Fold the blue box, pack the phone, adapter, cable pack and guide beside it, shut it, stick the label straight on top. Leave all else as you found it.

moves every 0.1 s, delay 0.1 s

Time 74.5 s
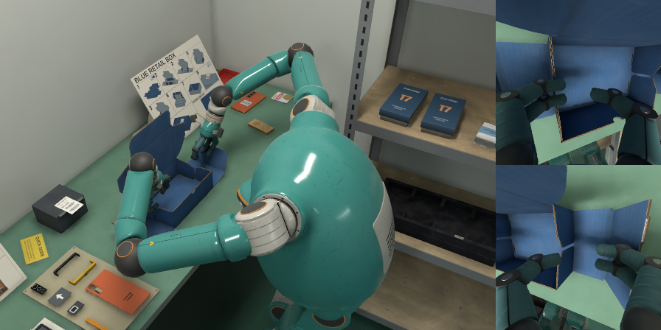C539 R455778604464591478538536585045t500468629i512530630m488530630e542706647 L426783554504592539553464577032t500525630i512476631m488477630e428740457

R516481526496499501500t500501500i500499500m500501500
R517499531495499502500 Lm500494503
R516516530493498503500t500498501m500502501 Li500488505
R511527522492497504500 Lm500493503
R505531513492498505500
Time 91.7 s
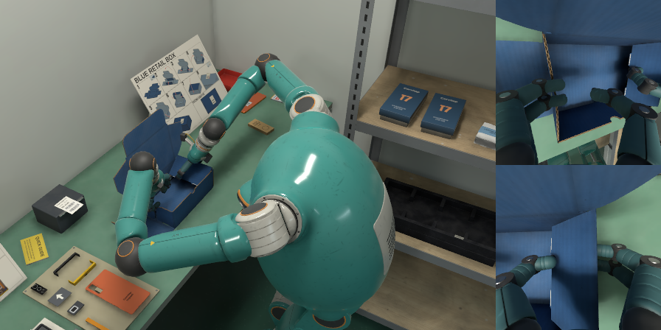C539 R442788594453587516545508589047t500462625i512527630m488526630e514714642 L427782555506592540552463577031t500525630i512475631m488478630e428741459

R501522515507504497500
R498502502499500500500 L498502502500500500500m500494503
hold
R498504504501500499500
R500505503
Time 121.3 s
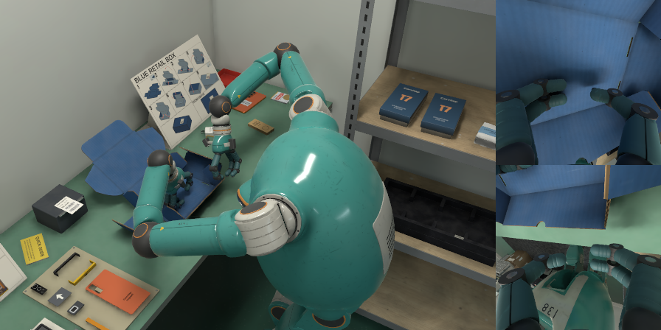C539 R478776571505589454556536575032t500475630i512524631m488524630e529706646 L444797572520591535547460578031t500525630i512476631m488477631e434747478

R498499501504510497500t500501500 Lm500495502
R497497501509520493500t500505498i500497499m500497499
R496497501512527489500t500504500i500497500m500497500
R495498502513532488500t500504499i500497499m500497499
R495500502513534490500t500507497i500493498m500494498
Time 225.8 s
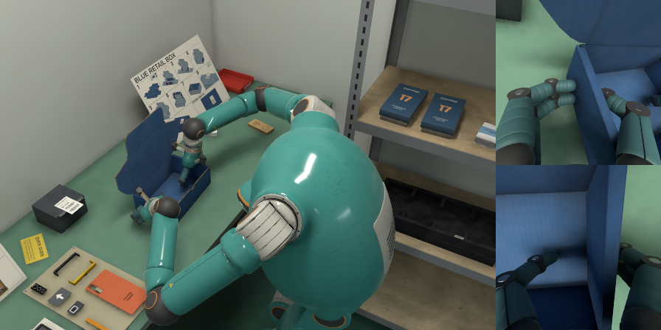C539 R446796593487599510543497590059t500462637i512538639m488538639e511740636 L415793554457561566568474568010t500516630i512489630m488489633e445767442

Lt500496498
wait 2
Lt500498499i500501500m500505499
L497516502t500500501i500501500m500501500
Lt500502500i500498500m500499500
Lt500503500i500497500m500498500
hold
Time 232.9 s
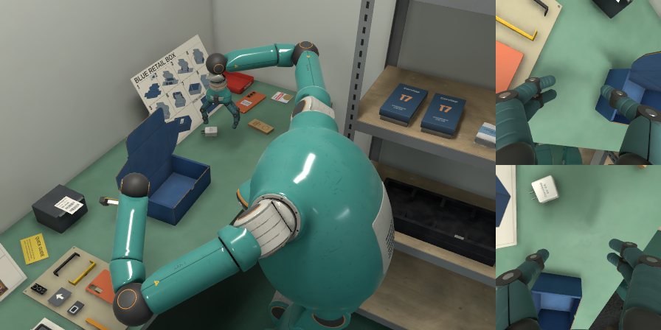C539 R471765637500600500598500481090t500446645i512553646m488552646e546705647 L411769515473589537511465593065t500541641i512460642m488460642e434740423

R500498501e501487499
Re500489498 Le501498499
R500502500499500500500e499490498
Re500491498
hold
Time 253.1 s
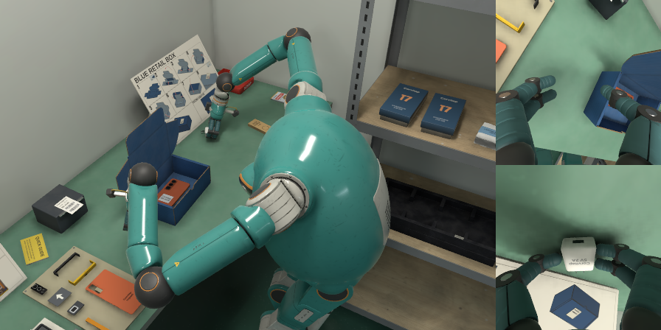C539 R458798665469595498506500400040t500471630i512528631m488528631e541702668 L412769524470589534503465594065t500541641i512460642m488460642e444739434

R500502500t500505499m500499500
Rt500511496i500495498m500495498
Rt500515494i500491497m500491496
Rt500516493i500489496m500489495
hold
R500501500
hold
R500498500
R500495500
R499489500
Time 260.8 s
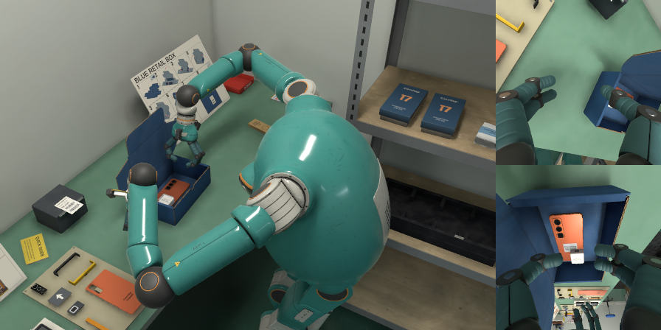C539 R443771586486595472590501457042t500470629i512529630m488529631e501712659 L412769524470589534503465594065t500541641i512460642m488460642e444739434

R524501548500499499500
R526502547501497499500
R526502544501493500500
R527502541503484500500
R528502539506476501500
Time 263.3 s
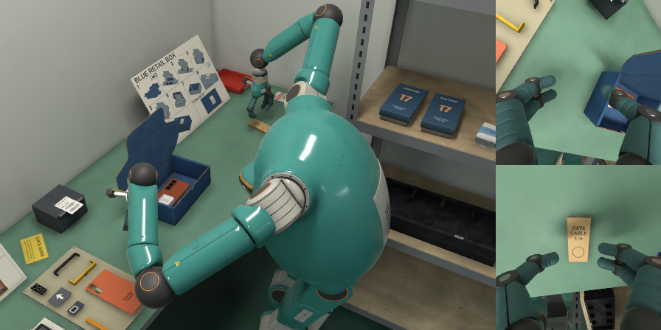C539 R507782675500600500560500580053t500464633i512534634m488534634e564677656 L412769523470589534503465594065t500541641i512460642m488460642e444739434

R502525498500504500500
R502532498500505500500
R502533498500504500500
R501526499
R501516500t500504497i500496497m500496497
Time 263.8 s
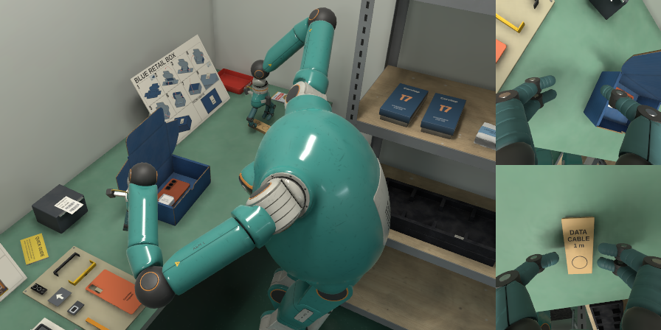C539 R508794674500600499565500576053t500464633i512534634m488534634e559682660 L412769524470589534503465594065t500541641i512460642m488460642e444739434

R500509500t500513497i500488497m500488497
R500506500t500512497
R500504500i500490499m500490499
R501504500t500497501i500498498m500499498
R501505500t500501500i500496498m500497498
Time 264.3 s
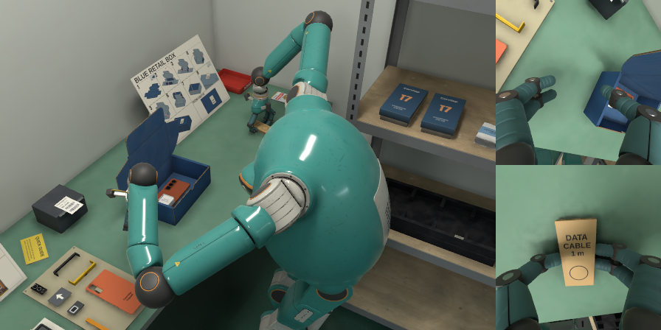C539 R508799674500600500565500576041t500470631i512528632m488528632e557685661 L412769523470589534503465594065t500541641i512460642m488460642e444739434

Rt500505499i500494497m500495497
hold
Rt500507497i500492498m500492498
hold
R501502500
R500498500
R500493500
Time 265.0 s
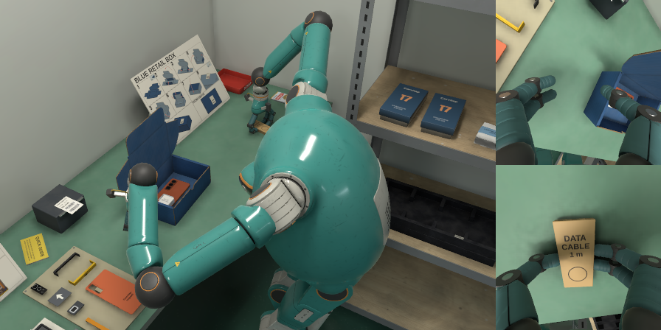C539 R508800674500600500565500576040t500469629i512526630m488526630e557685661 L413769523470589534503465594065t500541641i512460642m488460642e444739434

R500487500
R500483499
R498476498
R496469496500501500500e513488490
R489470489500506500500e511493493
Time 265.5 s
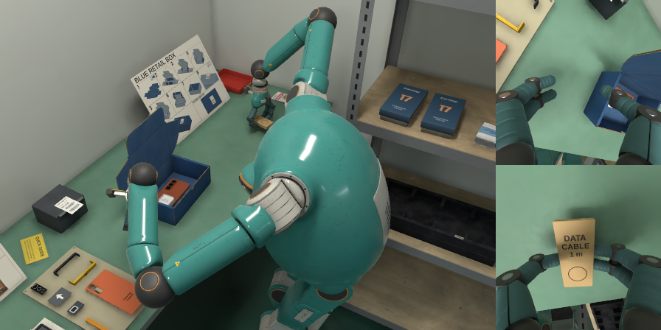C539 R508790674500600500565500576040t500469629i512526630m488526630e560681659 L412769524470589534503465594065t500541641i512460642m488460642e444739434

R483476482500512500500e504497497
R477484478500519500500
R473492473500525500500
R469494469500527500500
R467494466500528500500
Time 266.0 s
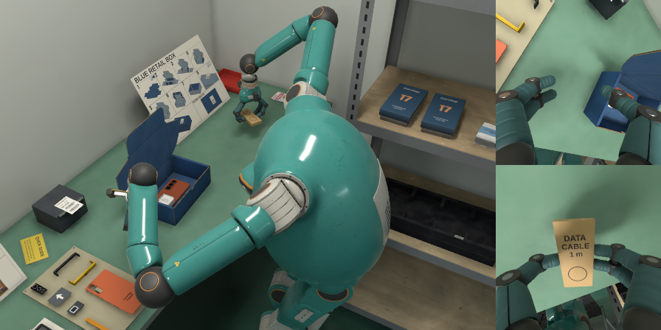C539 R496780662500600500586500551040t500469629i512526630m488526630e560680658 L412769523470589534503465594065t500541641i512460642m488460642e444739434

R465495465500529500500
R465495465500528500500
R465495465501528500500
R465495465501529500500
R465495465500529501500
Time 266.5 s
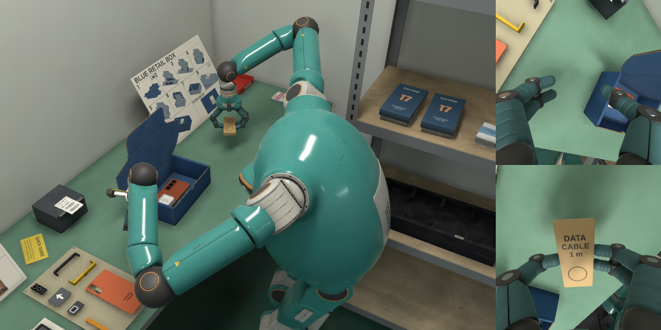C539 R478777642500600500600500500040t500469629i512526630m488526630e546692665 L412769524470589534503465594065t500541641i512460642m488460642e444739434

R466495466500528501500e459522503
R472495471500523500500
R478496478500518500500
R488499488500510500500
hold
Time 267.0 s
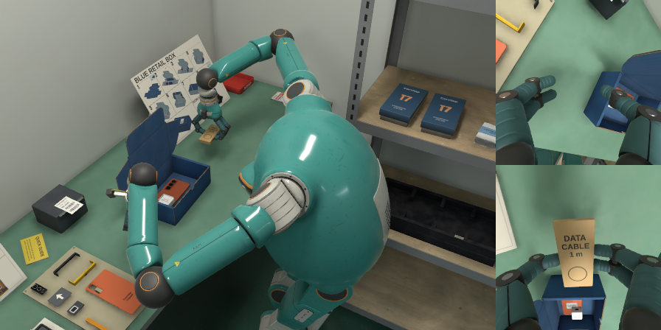C539 R463774627500600500591500458040t500469629i512526630m488526630e526703666 L412769523470589534503465594065t500541641i512460642m488460642e444739434

hold
hold
R500500499500500500500
hold
hold
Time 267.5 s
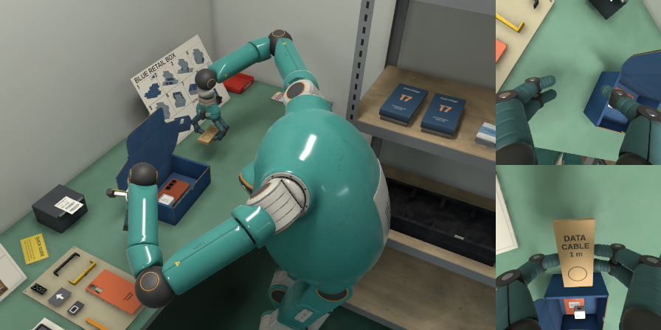C539 R462774626500600500590500457040t500469629i512526630m488526630e525704666 L412769524470589534503465594065t500541641i512460642m488460642e444739434

hold
Le497487496
Le495474492
Le495469492
Le496469493
Le497470495
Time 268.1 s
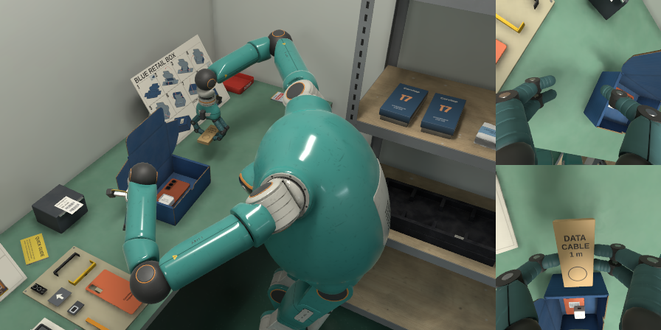C539 R462774626500600500590500457040t500469629i512526630m488526630e525704666 L412769523470589534503466594065t500541641i512460642m488460642e443730432

Le498471497
L500499501e498471498
Le499478499
L500500500
R500500500
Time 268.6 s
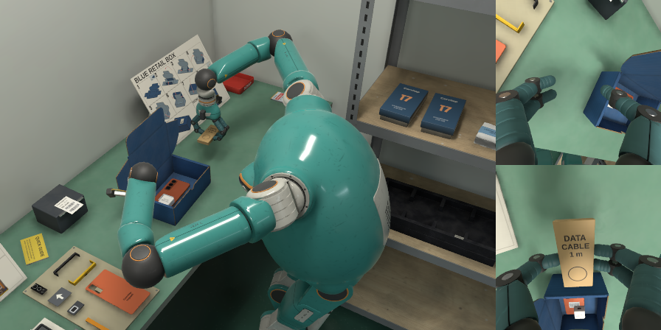C539 R462774626500600500590500457040t500469629i512526630m488526630e525704666 L412769524470589534503465594065t500541641i512460642m488460642e441715430

hold
L500500500
hold
R497500493
R490500480
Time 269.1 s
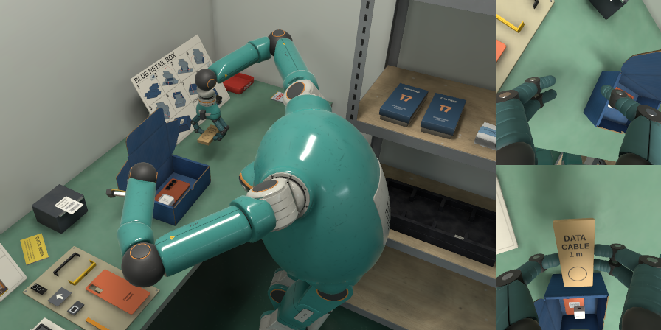C539 R462774626500600500590500457040t500469629i512526630m488526630e525704666 L412769524470589534503465594065t500541641i512460642m488460642e441715430

R483500467
R478500459
R477500454
R477500453
R477500454
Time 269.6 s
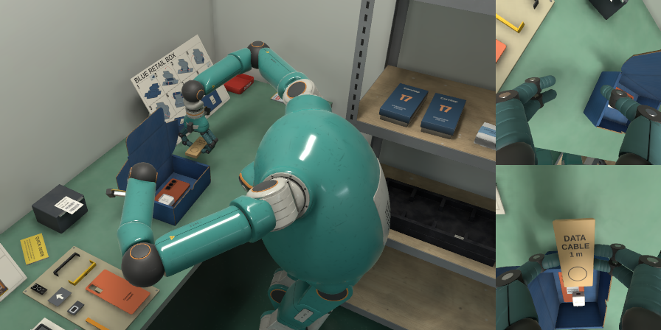C539 R452774605500600500590500457040t500469629i512526630m488526630e507712661 L412769524470589534503465594065t500541641i512460642m488460642e441715430

R477500454500500501500e456508472
R478507458 L500499496499501500500
R480518466 L499498489498503499500
R486531478 L497497483497506498500
R492543492 L496497477495508498500
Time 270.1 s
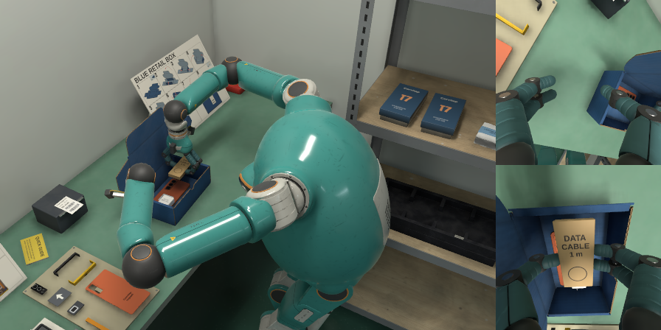C539 R441780583500600500590500457040t500469629i512526630m488526630e485719646 L412768520472590533505467594065t500541641i512460642m488460642e442714429

R497542500 L496496474494508498500
R499528501 L495496473494508498500
R499515501 L495496473494508497500
R500508500 L496496473494508497500
R500504500t500504499i500497499m500496499 L496496473494508498500e509487491
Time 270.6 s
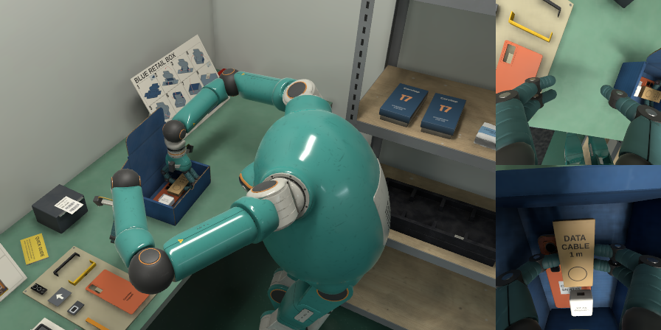C539 R439796583500600500590500457040t500469629i512526630m488526630e483729643 L410766506481594527519477595065t500541641i512460642m488460642e447709421

Rt500500501i500499500m500499500 L495496473494508498500e509489491
Rt500498500i500501500m500501500 L495496473494508497500
Rt500497500i500502500m500502500 L496497473494509497500
R500497501 L495496473494509498500
R500490501 L495496474494508498500
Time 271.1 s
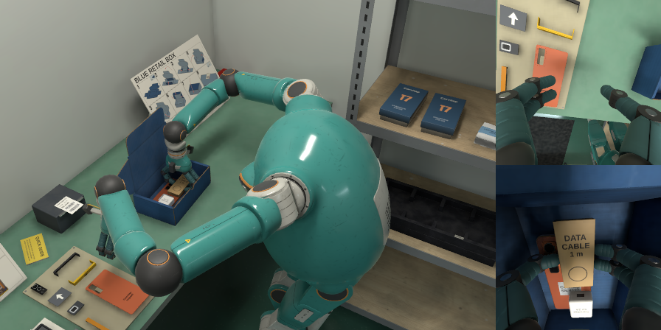C539 R439796583500600500590500457044t500467629i512528631m488528631e484729643 L408764491489598519534486593065t500541641i512460642m488460642e452704416

R500480500 L496496474494508497500
R501471498t500502501i500502500m500502500 L496496473494508497500
R503462499 L495496473494508498500
R506456500 L495496473494508498500
R513455503t500508500i500495500m500495500 L496496474494508498500
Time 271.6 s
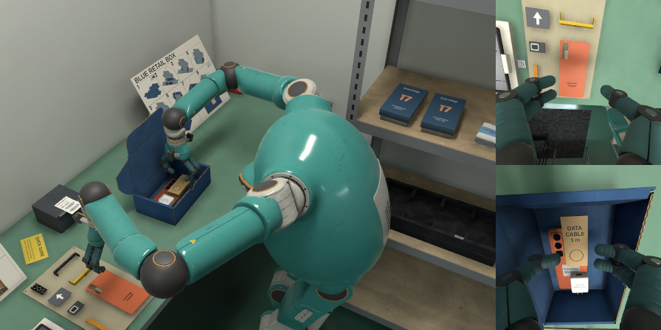C539 R440781582499600500590500457045t500467630i512530631m488529631e483723644 L405762476495599509548494588065t500541641i512460642m488460642e456702413

R521459508498501501500t500511500 L496496473494508498500
R526467512497501501500t500506500 L497496476494507498500
R525477513497500500500t500503500i500495500m500495500 L497497482496505498500
R518487510498500500500t500501500i500495500m500495500 L498498489497504499500
R508495504499500500500
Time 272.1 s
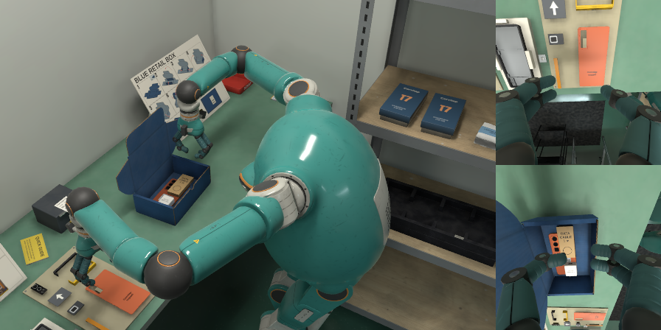C539 R452763588498600496590501457031t500476630i512524631m488523631e492712653 L404760463500600501558499581065t500541641i512460642m488460642e458700412

Rt500502500
Rt500499499
Rt500502498i500497499m500497499
Rt500500499i500499499m500499499
Rt500504499i500497499m500497499
R500500500t500501501i500501501m500501501 B500502497
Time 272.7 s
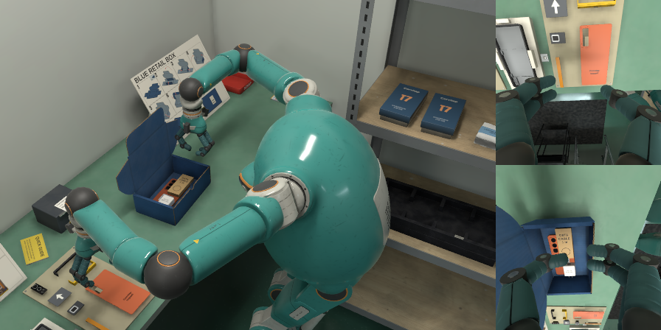C539 R453762588498600496590500457024t500478629i512519630m488519630e494711654 L404760463500600500559500581065t500541641i512460642m488460642e458700412

Ri500501501m500501501 B501506490
B502512480
Rm500501500 B503518469
B503523459
L499501499 B504527452
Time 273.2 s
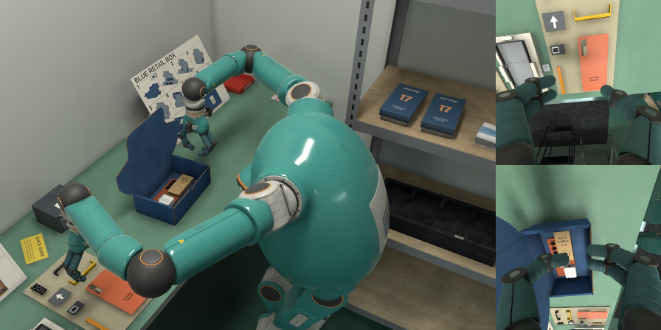C539 R455762589497600496587500450024t500479630i512519631m488519631e500711652 L397760467500600500565500576065t500541641i512460642m488460642e450700412

B505531446
B506533442
B506534440
B506534440
B506533441
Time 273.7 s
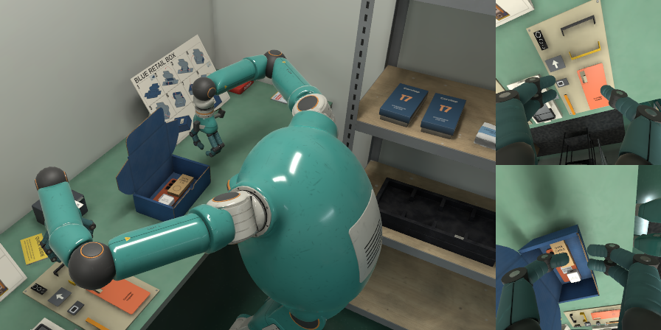C539 R462762589496600496574500433024t500479630i512520631m488520631e519711642 L379760483500600500580500560065t500541641i512460642m488460642e420700418

B505531445
B505527452
B504523460
B503518468
B501512478
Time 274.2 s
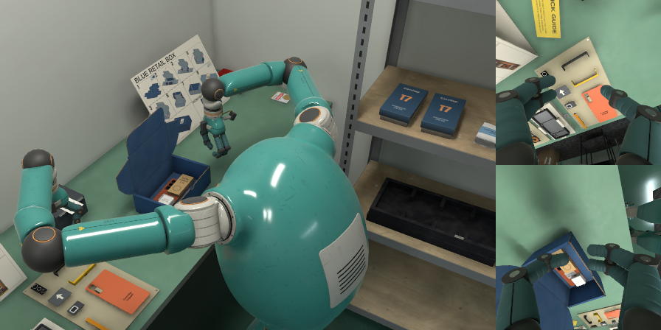C539 R468762589496600497560500420024t500479630i512520631m488520631e535711629 L367760500500600500590500545065t500541641i512460642m488460642e394700429

B501506489
hold
hold
hold
hold
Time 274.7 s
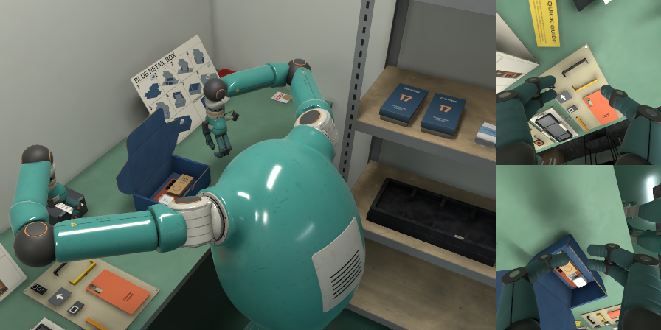C539 R470762589496600497558500418024t500479630i512520631m488520631e538711626 L366760503500600500591500542065t500541641i512460642m488460642e389700432

hold
hold
hold
L489506505
L478512510
L470517515
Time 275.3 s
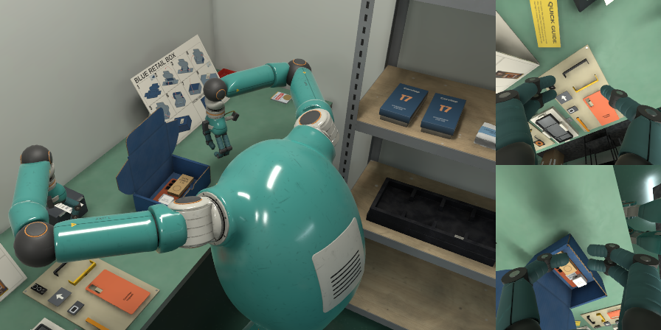C539 R470762589496600497558500418024t500479630i512520631m488520631e538711626 L364761504500600500591500542065t500542641i512460642m488460642e388701433

L466519517500499500500
L465520517
L465520517
L466523516500499501500
L469525515
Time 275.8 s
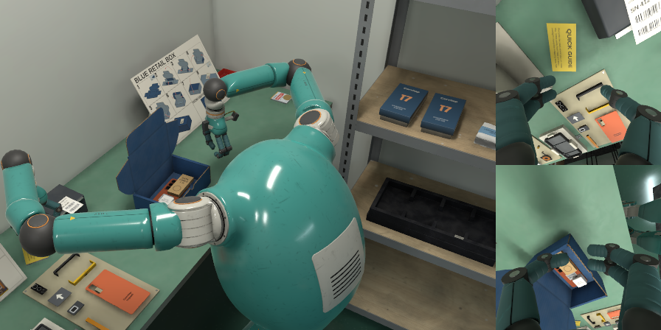C539 R470762589496600497558500418024t500479630i512520631m488520631e538711626 L346771512501600500590499543065t500542641i512460642m488460642e384710448

L477523511
L486518507
L493510503
hold
hold
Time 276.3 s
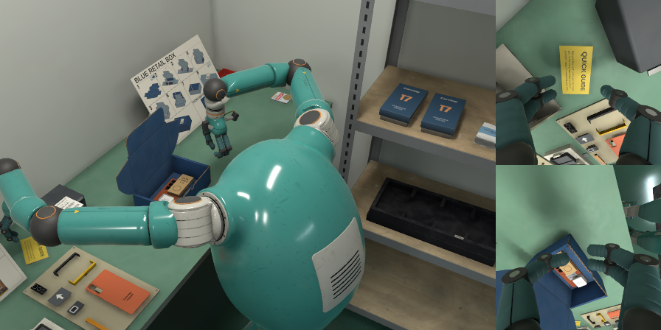C539 R470762589496600497558500418024t500479630i512520631m488520631e538711626 L335782517500600500590500543065t500542641i512460642m488460642e383716461

hold
L499511500500499500500
L497523500
L497530500500499500500
L498529499500499500500
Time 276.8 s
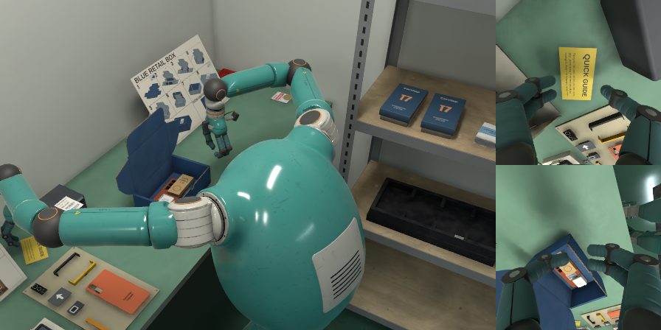C539 R470762589496600497558500418024t500479630i512520631m488520631e538711626 L334788517500600500590500544065t500542641i512460642m488460642e383719462

L499522499
L499514500
L500509501
L500507500
hold
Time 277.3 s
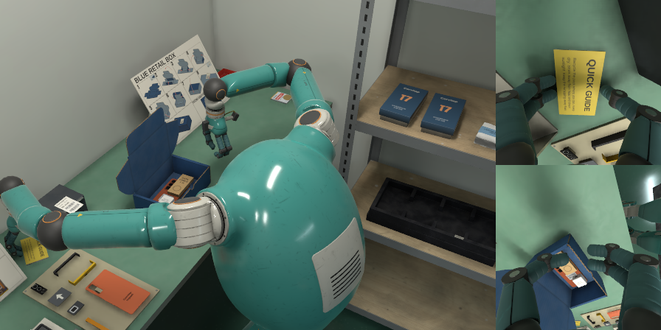C539 R470762589496600497558500418024t500479630i512520631m488520631e538711626 L334797517500600500589500545065t500542640i512460642m488460642e384724464

hold
hold
L500502499t500500501
L501501499t500497498i500504495m500504495
Lt500492497i500504500m500504500
L500500499t500483496i500512498m500512498
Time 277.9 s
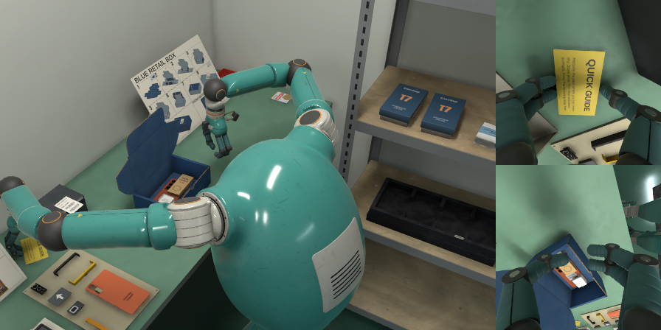C539 R470762589496600497558500418024t500479630i512520631m488520631e538711626 L334798517500600500589500545061t500541640i512462640m488462640e384724464

Lt500479494i500514498m500514498
Lt500487497i500511498m500510498
Lt500491497i500507498
Lt500490497
Lt500488496i500508497m500508497
L500502500t500487495i500509497m500509497
L500503500
L500504500t500486495i500510497m500510497
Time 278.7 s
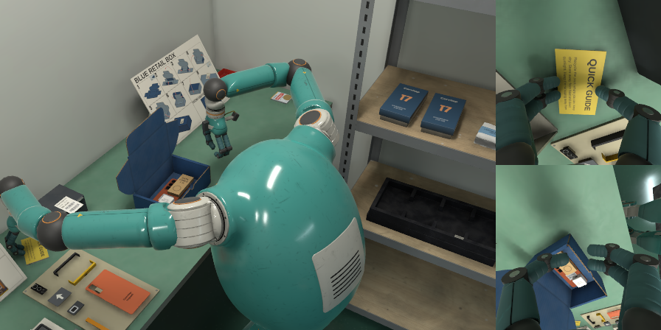C539 R470762589496600497558500418024t500479630i512520631m488520631e538711626 L334797517500600500589500545050t500533638i512466639m488466639e384724464

L500505500t500485494i500511496m500511496
Li500512496m500512496
Lt500484493i500513496m500513496
L499504499t500483493
L500501499
L500497499t500481493i500514496m500514496
L500491500t500480492i500515495m500515495
L500484501
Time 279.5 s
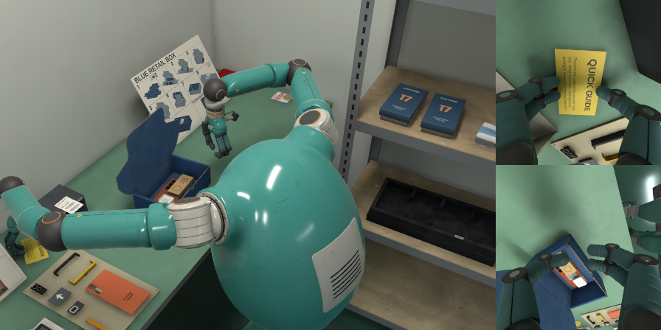C539 R470762589496600497558500418024t500479630i512520631m488520631e538711626 L334797517500600499589500545051t500534637i512466639m488466639e384724463

L500474501t500479490i500516494m500516494
L500464500
L501454499t500477489i500517494m500517494
L506452498500499500500
L520467497500496500500
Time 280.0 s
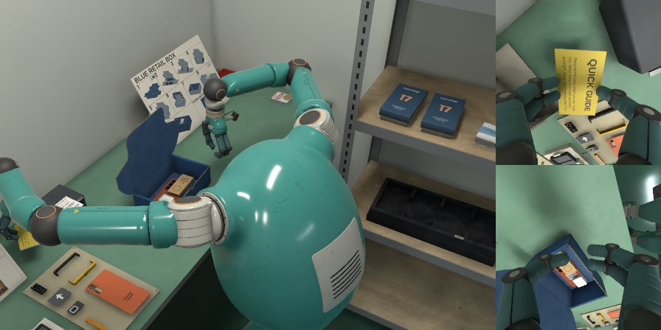C539 R470762589496600497558500418024t500479630i512520631m488520631e538711626 L335778517500600500589500545051t500534637i512466638m488466638e383716461

L533486494500491499500t500476488i500518494m500518494
L536496494500482499500
L534497495500474500500
L535496497500471500500
L537495497501470499500e503490483
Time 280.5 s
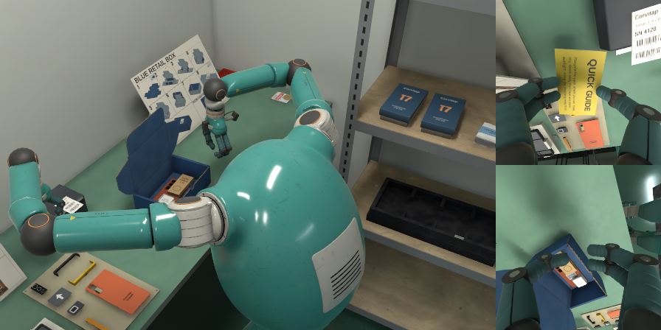C539 R470762589496600497558500418024t500479630i512520631m488520631e538711626 L352771514499600500571501570051t500534637i512466638m488466638e384710448

L538496498501470499500
L538496500500470499500
L536498502500470499500
L533499504500470499500
L531500507500470499500
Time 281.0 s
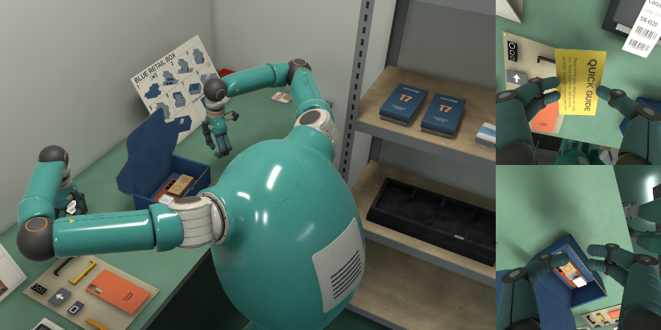C539 R470762589496600497558500418024t500479630i512520631m488520631e538711626 L372769514499600500522500598051t500534637i512466638m488466638e385706441

L531500509500470500500
L530500510501470500500
L530500511501470499500
L530501511500470499500
L529501510500471500500e498500514
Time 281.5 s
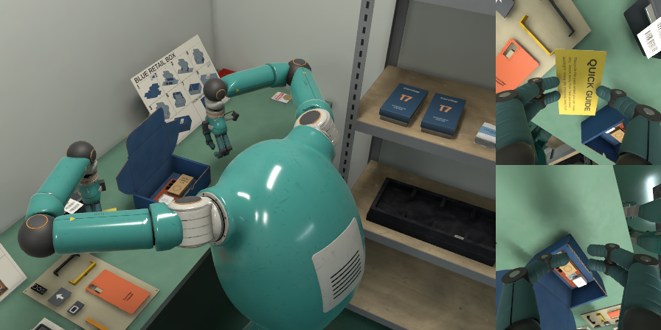C539 R470762589496600497558500418024t500479630i512520631m488520631e538711626 L389769519500600500466500594051t500534637i512466638m488466638e385707444

L525501509500475500500e498499512
L519501507500481499500
L511501503500490499500
hold
hold
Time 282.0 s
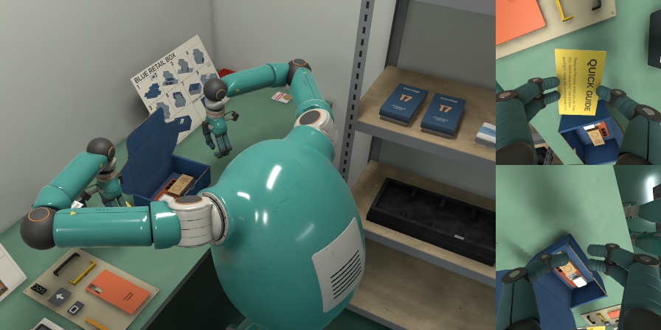C539 R470762589496600497558500418024t500479630i512520631m488520631e538711626 L399769523500600500436500577051t500534637i512466638m488466638e384708450

hold
hold
B499498504
B498493516
B497486532
B495480548
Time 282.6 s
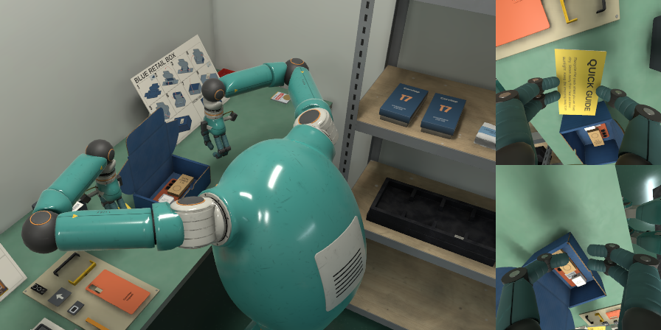C539 R468762588496600497561500420024t500479630i512520631m488520631e536711627 L400769520500600500434500575051t500534637i512466638m488466638e386707448

B494475559
B493472565
L500500501500499500500 B493471566
L500500501 B494473563
B495476555
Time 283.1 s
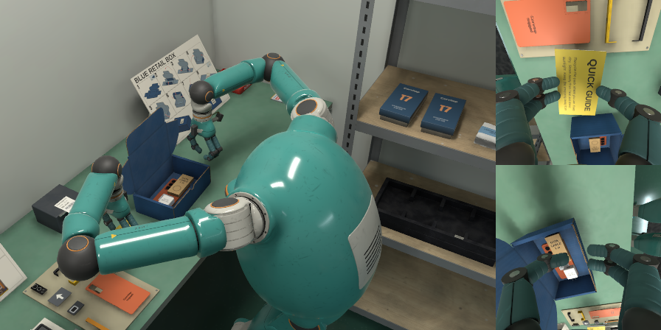C539 R459762583497600496577500437024t500479630i512520631m488520631e517711637 L409769502500600500418500557051t500534637i512466638m488466638e410708429

B496481543
B497488528
B499496512
hold
hold
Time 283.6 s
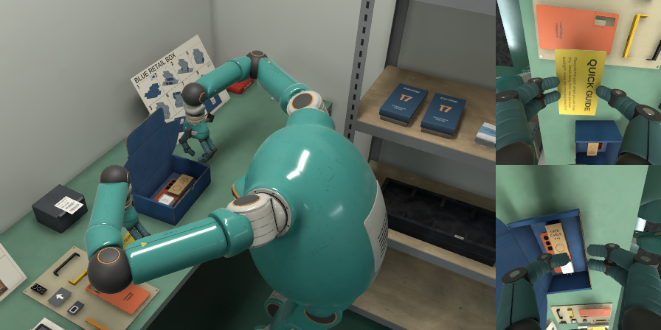C539 R455762581497600496584500446024t500479630i512520631m488520631e504711641 L415769494500600500412500547051t500534637i512466638m488466638e427707420

hold
hold
hold
hold
hold
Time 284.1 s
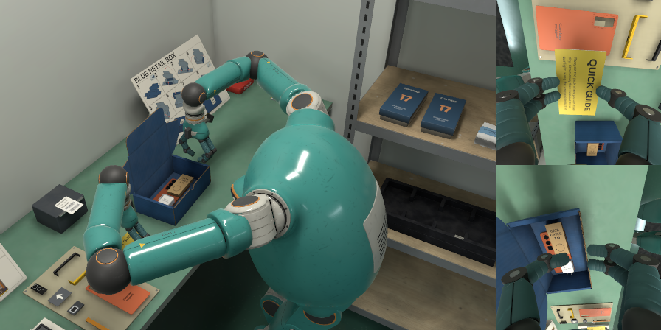C539 R455762581497600496584500446024t500479630i512520631m488520631e504711641 L414769493500600500412500547051t500534637i512466638m488466638e427708420

R501496508499500501500 L505500516
R502492517498499501500 L510501533
R502490524497498501500 L514501545500499500500
R502489526496499502500 L515501550
R503488527496499502500 L516502552
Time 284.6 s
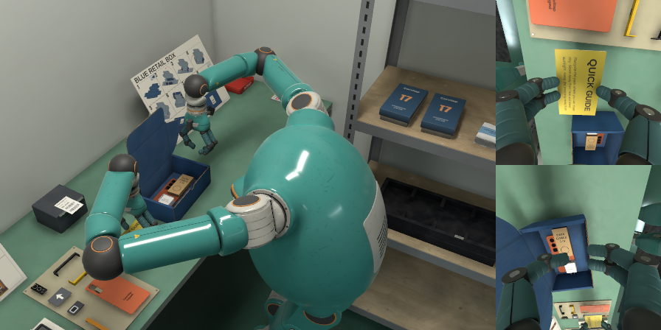C539 R455759588495600492585500447024t500479630i512520631m488520631e511709644 L419769508501600500412501547051t500534637i512466638m488466638e422710431

R503487527496498502500 L517502552t500475487i500518495
R502488527496498502500 L517501552501499501500
R501488528496499502500 L516501552
R499488527496499502500 L516502552500499500500e502500554
R495488526496498502500 L516501553
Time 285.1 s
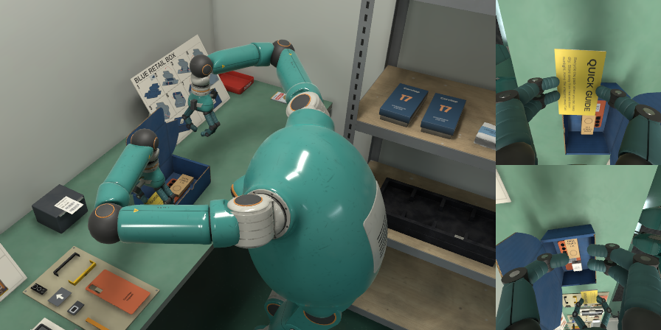C539 R456752603492598484586499449024t500479630i512520631m488520631e525704648 L427770537500600500411500546051t500534637i512466638m488466638e417714461

R489489524495498502500 L517501553
R483491520495498503500 L517501552
R478492516496498503500 L516502551501499500500
R475493513496498502500 L516503551
R473494512496499502500 L515506550
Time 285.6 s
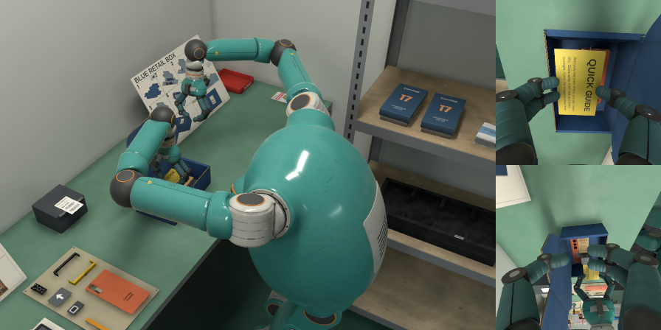C539 R448746614488596475588499453024t500479630i512520631m488520631e527704648 L436771566500600499410501544051t500534637i512466638m488466638e423714490

R474495511496499503500 L513513546
R479496508497499503500 L506530530
R485497506498499502500 L499544512
R492498503 L496538502
L497523501
